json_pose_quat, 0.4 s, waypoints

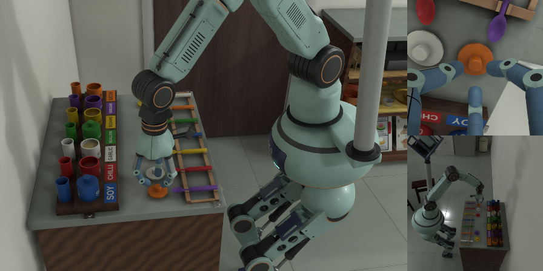R 436 204 51, 0 0 -100, 29 96 0, 30, tips 0 -23 147, 20 11 147, -20 12 147. Base. Camera 508 1052 776, -18 -80 -57, -98 19 4
{"arm": {"position": [0.436, 0.204, 0.051], "rotation": [0.001, -0.146, -0.989, -0.001], "gripper": 0.030, "thumb": [0.000, -0.023, 0.147], "index": [0.020, 0.011, 0.147], "middle": [-0.020, 0.012, 0.147]}, "base": [0.000, 0.000, 0.000]}

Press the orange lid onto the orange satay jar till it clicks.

{"arm": {"position": [0.434, 0.204, 0.044], "rotation": [0.000, -0.149, -0.989, 0.000], "thumb": [0.000, -0.023, 0.146], "middle": [-0.020, 0.011, 0.147]}}
